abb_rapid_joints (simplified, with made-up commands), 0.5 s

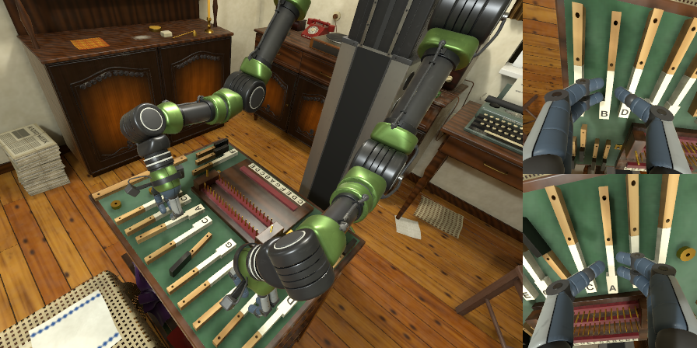R joints -7 33 69 39 -92 106, 663 -81 836, 0 0 -100, -8 -100 0, 15, tips 0 -15 144, 12 17 145, -12 17 145. L joints 7 33 68 41 -100 95, 664 217 836, 0 -1 -100, 7 -100 1, 15, tips 0 15 144, 12 -17 146, -12 -17 146. Torso joints 582. Base. Camera 869 364 1397, -58 -47 -66, -70 71 11
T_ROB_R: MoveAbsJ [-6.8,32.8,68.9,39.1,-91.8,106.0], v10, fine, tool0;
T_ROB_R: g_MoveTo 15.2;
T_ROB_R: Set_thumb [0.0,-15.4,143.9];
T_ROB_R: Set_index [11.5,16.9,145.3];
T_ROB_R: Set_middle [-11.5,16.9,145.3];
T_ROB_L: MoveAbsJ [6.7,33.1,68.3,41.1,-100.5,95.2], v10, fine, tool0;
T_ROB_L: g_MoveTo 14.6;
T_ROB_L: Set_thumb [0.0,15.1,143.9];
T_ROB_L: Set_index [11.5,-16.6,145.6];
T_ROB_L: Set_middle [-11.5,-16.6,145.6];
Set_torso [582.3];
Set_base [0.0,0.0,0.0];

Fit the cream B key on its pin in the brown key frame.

T_ROB_R: MoveAbsJ [-6.8,32.5,67.9,39.1,-90.6,105.0], v20, fine, tool0;
T_ROB_R: g_MoveTo 20.4;
T_ROB_R: Set_thumb [0.0,-19.8,145.3];
T_ROB_R: Set_index [11.5,18.5,146.3];
T_ROB_R: Set_middle [-11.5,18.5,146.3];
T_ROB_L: MoveAbsJ [6.7,32.9,67.3,40.9,-99.4,94.3], v20, fine, tool0;
T_ROB_L: g_MoveTo 20.6;
T_ROB_L: Set_thumb [0.0,19.4,145.3];
T_ROB_L: Set_index [11.5,-18.6,146.5];
T_ROB_L: Set_middle [-11.5,-18.6,146.5];
